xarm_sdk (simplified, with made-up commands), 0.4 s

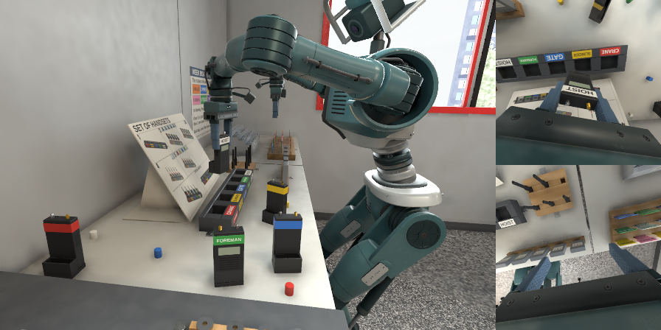R 328 -403 252, -1 0 -100, 0 -100 0, 110. L 462 115 201, -1 0 -100, 32 95 0, 54. Base. Camera 280 882 346, 13 -96 -26, -99 -14 2
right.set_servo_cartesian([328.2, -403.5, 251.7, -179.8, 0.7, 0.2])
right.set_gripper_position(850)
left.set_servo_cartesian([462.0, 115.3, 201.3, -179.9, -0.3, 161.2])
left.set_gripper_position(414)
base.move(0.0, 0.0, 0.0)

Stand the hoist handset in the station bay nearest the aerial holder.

right.set_servo_cartesian([328.2, -403.6, 252.1, -179.8, 0.6, 0.2])
left.set_servo_cartesian([426.7, 0.8, 184.8, -179.4, -0.3, 172.7])
left.set_gripper_position(337)
